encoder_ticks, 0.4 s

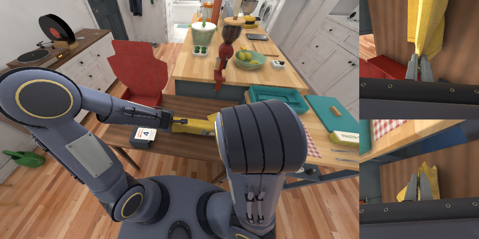R joints -69 44 -71 130 -66 14 172, 438 -263 134, 50 -47 -72, -82 0 -57, 4. L joints -22 20 -1 130 -86 28 4, 442 123 131, 57 0 -82, -82 1 -57, 4. Torso joints 422. Base. Camera 46 12 688, 60 9 -79, 15 -99 0
1260,2549,1243,3527,1293,2203,4000,4,1792,2271,2041,3523,1065,2367,2089,4,422,0,0,2048

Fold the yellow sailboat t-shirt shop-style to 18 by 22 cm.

1236,2644,1193,3563,1320,2103,4024,5,1787,2285,2034,3560,967,2365,2200,6,422,0,0,2048
